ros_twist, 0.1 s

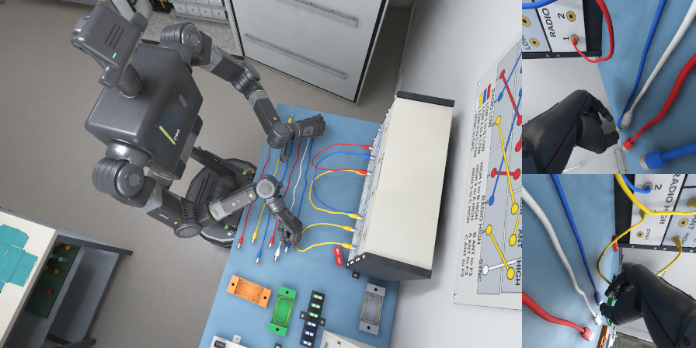R 449 -219 28, 0 -77 -64, 100 -4 5, 4, tips 15 34 124, 16 62 125, 6 44 74, -10 41 65, -21 39 59. L 428 260 28, -4 77 -64, -100 -9 -4, 10, tips 15 -29 124, 15 -65 126, 6 -43 75, -10 -40 66, -21 -39 59. Base. Camera 529 -346 1150, -21 29 -93, 95 29 -12

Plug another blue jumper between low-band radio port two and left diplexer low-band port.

right_twist: {linear: {x: 0.002, y: -0.006, z: -0.042}, angular: {x: 0.00, y: 0.00, z: 0.00}}
right_gripper: {position: 0.007}
right_thumb: {thumb_x: -0.002, thumb_y: -0.045, thumb_z: 0.013}
right_index: {index_x: -0.006, index_y: 0.038, index_z: 0.011}
right_middle: {middle_x: 0.000, middle_y: -0.002, middle_z: 0.021}
right_ring: {ring_x: 0.000, ring_y: -0.010, ring_z: 0.021}
right_little: {little_x: -0.001, little_y: -0.002, little_z: 0.023}
left_twist: {linear: {x: 0.002, y: -0.003, z: -0.043}, angular: {x: 0.01, y: -0.04, z: 0.02}}
left_gripper: {position: 0.010}
left_thumb: {thumb_x: 0.000, thumb_y: 0.000, thumb_z: 0.000}
left_index: {index_x: 0.000, index_y: 0.000, index_z: 0.000}
left_middle: {middle_x: 0.000, middle_y: 0.000, middle_z: 0.000}
left_ring: {ring_x: 0.000, ring_y: 0.000, ring_z: 0.000}
left_little: {little_x: 0.000, little_y: 0.000, little_z: 0.000}
cmd_vel: {linear: {x: 0.000, y: 0.000}, angular: {z: 0.00}}
